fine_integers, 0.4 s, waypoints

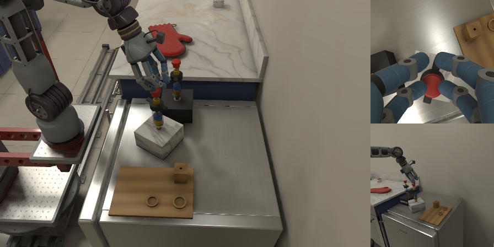R 771 -154 263, 42 -15 -90, -32 -95 1, 5, tips 19 -10 147, 18 11 147, -18 14 148, -18 -14 148. Base. Camera 872 -805 746, -3 71 -70, 100 4 0
77074,-15379,26298,29452,-4862,6828,485,1872,-1029,14657,1842,1055,14666,-1842,1442,14848,-1842,-1448,14847,0,0,0

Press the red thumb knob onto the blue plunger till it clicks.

77053,-15359,26724,29432,-4857,6887,427,1872,-1025,14661,1842,958,14667,-1842,1110,14681,-1842,-1119,14686,-2,21,0
